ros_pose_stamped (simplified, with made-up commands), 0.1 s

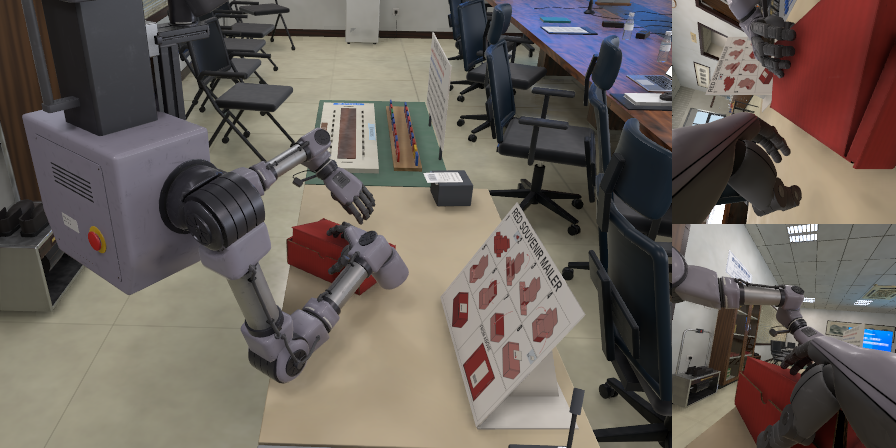R 505 -48 870, -1 75 -66, 63 52 58, 85, tips 15 -3 124, 25 97 125, 5 98 125, -16 99 121, -38 95 107. L 702 42 866, 48 -12 -87, 24 97 0, 41, tips 15 -19 124, 23 -75 126, 5 -74 125, -13 -75 122, -34 -75 110. Base. Camera -505 -918 1664, 67 57 -47, 65 -76 1
right_pose: {position: {x: 0.5046, y: -0.0476, z: 0.8701}, orientation: {x: -0.306, y: -0.859, z: -0.386, w: 0.142}}
right_gripper: {position: 0.0854}
right_thumb: {thumb_x: 0.0152, thumb_y: -0.0032, thumb_z: 0.1242}
right_index: {index_x: 0.0251, index_y: 0.0968, index_z: 0.1254}
right_middle: {middle_x: 0.0050, middle_y: 0.0976, middle_z: 0.1254}
right_ring: {ring_x: -0.0155, ring_y: 0.0994, ring_z: 0.1209}
right_little: {little_x: -0.0383, little_y: 0.0955, little_z: 0.1065}
left_pose: {position: {x: 0.7022, y: 0.0420, z: 0.8662}, orientation: {x: 0.119, y: 0.959, z: -0.032, w: 0.255}}
left_gripper: {position: 0.0407}
left_thumb: {thumb_x: 0.0148, thumb_y: -0.0191, thumb_z: 0.1239}
left_index: {index_x: 0.0230, index_y: -0.0754, index_z: 0.1255}
left_middle: {middle_x: 0.0050, middle_y: -0.0742, middle_z: 0.1251}
left_ring: {ring_x: -0.0133, ring_y: -0.0750, ring_z: 0.1219}
left_little: {little_x: -0.0339, little_y: -0.0750, little_z: 0.1096}
base: {forward: 0.0000, left: 0.0000, turn_left: 0.000}

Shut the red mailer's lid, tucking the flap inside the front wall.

right_pose: {position: {x: 0.4970, y: -0.0485, z: 0.8642}, orientation: {x: -0.301, y: -0.860, z: -0.387, w: 0.142}}
right_gripper: {position: 0.0846}
right_thumb: {thumb_x: 0.0154, thumb_y: -0.0036, thumb_z: 0.1241}
right_index: {index_x: 0.0255, index_y: 0.0961, index_z: 0.1254}
right_middle: {middle_x: 0.0050, middle_y: 0.0969, middle_z: 0.1248}
right_ring: {ring_x: -0.0155, ring_y: 0.0948, ring_z: 0.1220}
right_little: {little_x: -0.0380, little_y: 0.0952, little_z: 0.1069}
left_pose: {position: {x: 0.7050, y: 0.0662, z: 0.8832}, orientation: {x: 0.114, y: 0.959, z: -0.031, w: 0.256}}
left_gripper: {position: 0.0404}
left_thumb: {thumb_x: 0.0147, thumb_y: -0.0191, thumb_z: 0.1239}
left_index: {index_x: 0.0231, index_y: -0.0745, index_z: 0.1255}
left_middle: {middle_x: 0.0050, middle_y: -0.0739, middle_z: 0.1254}
left_ring: {ring_x: -0.0134, ring_y: -0.0754, ring_z: 0.1211}
left_little: {little_x: -0.0338, little_y: -0.0751, little_z: 0.1096}
base: {forward: 0.0001, left: 0.0000, turn_left: 0.000}
